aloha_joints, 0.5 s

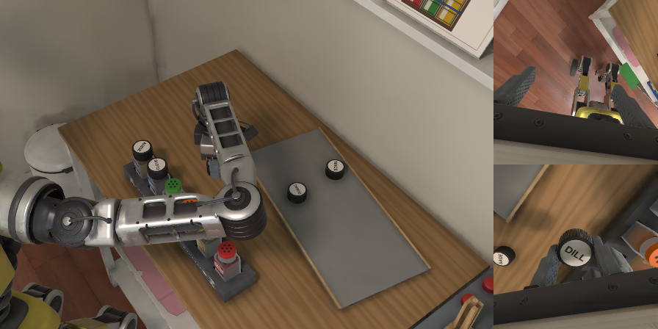R joints 124 75 -116 111 -80 93 -67, 384 -359 947, 0 0 -100, -98 -20 0, 47. L joints -13 139 42 98 141 -100 37, 348 249 1169, 0 0 -100, 0 -100 0, 110. Torso joints 336. Base. Camera -479 -719 1973, 64 21 -74, 31 -95 0
[-0.220, 2.425, 0.737, 1.707, 2.460, -1.739, 0.645, 1.00, 2.157, 1.304, -2.022, 1.931, -1.396, 1.626, -1.173, 0.43, 0.336, 0.000, 0.000, 0.000]

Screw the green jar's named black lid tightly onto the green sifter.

[-0.220, 2.426, 0.738, 1.707, 2.460, -1.738, 0.645, 1.00, 2.200, 1.327, -1.864, 2.256, -1.251, 1.723, -1.664, 0.33, 0.336, 0.000, 0.000, 0.000]
